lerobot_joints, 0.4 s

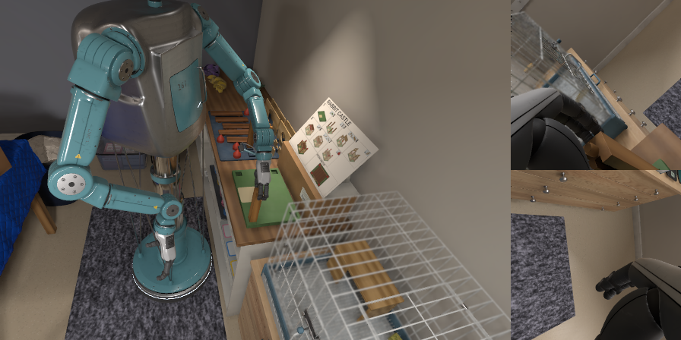R joints -13 37 -38 92 -3 -79 70, 156 -360 882, -53 -18 -83, 74 -57 -35, 96, tips 15 -12 123, 21 106 124, 4 106 125. L joints 46 17 -83 75 50 -36 1, 420 -17 1003, 0 -1 -100, -50 87 0, 44, tips 15 -17 124, 21 -76 125, 4 -76 125. Torso joints 600. Base. Camera 493 -785 1774, -10 75 -65, 95 26 15
{"right_j1.pos": -12.7, "right_j2.pos": 36.5, "right_j3.pos": -38.0, "right_j4.pos": 92.5, "right_j5.pos": -2.7, "right_j6.pos": -78.6, "right_j7.pos": 69.6, "right_grip.pos": 100, "right_thumb_x.pos": 15.1, "right_thumb_y.pos": -12.0, "right_thumb_z.pos": 123.1, "right_index_x.pos": 21.2, "right_index_y.pos": 105.6, "right_index_z.pos": 124.3, "right_middle_x.pos": 4.1, "right_middle_y.pos": 106.3, "right_middle_z.pos": 125.3, "left_j1.pos": 46.0, "left_j2.pos": 16.9, "left_j3.pos": -83.1, "left_j4.pos": 74.6, "left_j5.pos": 49.8, "left_j6.pos": -35.9, "left_j7.pos": 1.2, "left_grip.pos": 45, "left_thumb_x.pos": 14.9, "left_thumb_y.pos": -17.4, "left_thumb_z.pos": 123.8, "left_index_x.pos": 20.9, "left_index_y.pos": -76.1, "left_index_z.pos": 125.4, "left_middle_x.pos": 4.3, "left_middle_y.pos": -75.9, "left_middle_z.pos": 125.3, "t1.pos": 599.8, "forward.pos": 0.0, "left.pos": 0.0, "turn_left.pos": 0.0}

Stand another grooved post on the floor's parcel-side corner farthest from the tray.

{"right_j1.pos": -12.7, "right_j2.pos": 36.5, "right_j3.pos": -38.0, "right_j4.pos": 92.5, "right_j5.pos": -2.7, "right_j6.pos": -78.6, "right_j7.pos": 69.7, "right_grip.pos": 100, "right_thumb_x.pos": 15.0, "right_thumb_y.pos": -12.0, "right_thumb_z.pos": 123.1, "right_index_x.pos": 21.2, "right_index_y.pos": 105.6, "right_index_z.pos": 124.3, "right_middle_x.pos": 4.0, "right_middle_y.pos": 106.3, "right_middle_z.pos": 125.3, "left_j1.pos": 48.1, "left_j2.pos": 21.8, "left_j3.pos": -79.5, "left_j4.pos": 87.4, "left_j5.pos": 45.3, "left_j6.pos": -45.1, "left_j7.pos": 10.4, "left_grip.pos": 46, "left_thumb_x.pos": 15.0, "left_thumb_y.pos": -17.2, "left_thumb_z.pos": 123.8, "left_index_x.pos": 20.9, "left_index_y.pos": -76.2, "left_index_z.pos": 125.4, "left_middle_x.pos": 4.4, "left_middle_y.pos": -76.0, "left_middle_z.pos": 125.3, "t1.pos": 599.8, "forward.pos": 0.0, "left.pos": 0.0, "turn_left.pos": 0.0}
